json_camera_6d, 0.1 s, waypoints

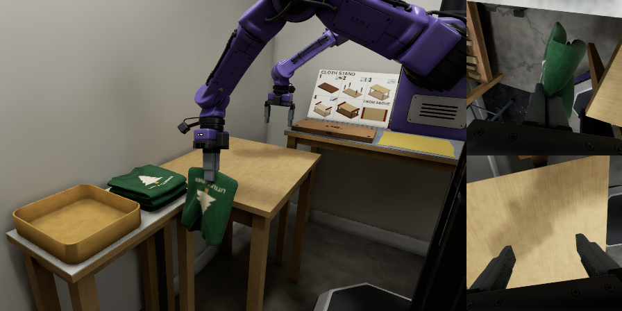R 194 -144 1233, -3 94 34, 87 20 -46, 94. L -59 56 762, -1 100 0, 54 1 84, 7. Base. Camera 1149, 4 -94 -34
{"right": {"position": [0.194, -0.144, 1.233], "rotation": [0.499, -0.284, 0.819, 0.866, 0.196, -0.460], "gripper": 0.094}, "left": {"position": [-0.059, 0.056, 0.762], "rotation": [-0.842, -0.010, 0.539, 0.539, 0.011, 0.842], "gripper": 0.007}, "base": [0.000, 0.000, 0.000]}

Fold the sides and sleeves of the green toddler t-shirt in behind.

{"right": {"position": [0.194, -0.144, 1.234], "rotation": [0.499, -0.284, 0.819, 0.866, 0.196, -0.460], "gripper": 0.094}, "left": {"position": [-0.050, 0.088, 0.795], "rotation": [-0.846, -0.012, 0.534, 0.533, 0.035, 0.845], "gripper": 0.011}, "base": [0.000, 0.000, -0.001]}
